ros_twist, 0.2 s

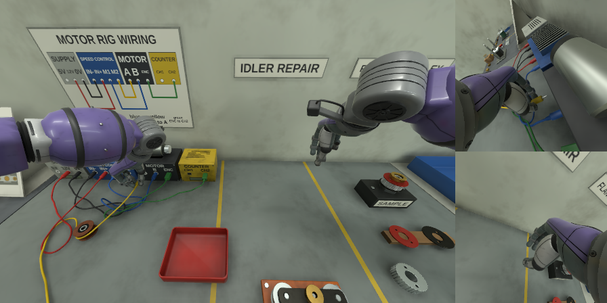R 456 -309 193, 0 0 -100, 87 -50 0, 26, tips 15 26 124, 23 67 125, 6 67 125, -10 40 66. L 590 224 51, 0 0 -100, -11 -99 0, 6, tips 14 -34 124, 24 -56 126, 7 -55 125, -10 -43 56. Base. Camera 182 -16 445, 79 -15 -59, -18 -98 0

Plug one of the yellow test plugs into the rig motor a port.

right_twist: {linear: {x: 0.000, y: 0.000, z: 0.000}, angular: {x: 0.00, y: 0.00, z: 0.00}}
right_gripper: {position: 0.026}
right_thumb: {thumb_x: 0.000, thumb_y: 0.000, thumb_z: 0.000}
right_index: {index_x: 0.000, index_y: 0.000, index_z: 0.000}
right_middle: {middle_x: 0.000, middle_y: 0.000, middle_z: 0.000}
right_ring: {ring_x: 0.000, ring_y: 0.000, ring_z: 0.000}
left_twist: {linear: {x: 0.043, y: -0.010, z: -0.001}, angular: {x: 0.00, y: 0.00, z: 0.00}}
left_gripper: {position: 0.000}
left_thumb: {thumb_x: 0.000, thumb_y: 0.000, thumb_z: 0.000}
left_index: {index_x: 0.000, index_y: 0.000, index_z: 0.000}
left_middle: {middle_x: 0.000, middle_y: 0.000, middle_z: 0.000}
left_ring: {ring_x: 0.000, ring_y: 0.000, ring_z: 0.000}
cmd_vel: {linear: {x: 0.000, y: 0.000}, angular: {z: 0.00}}
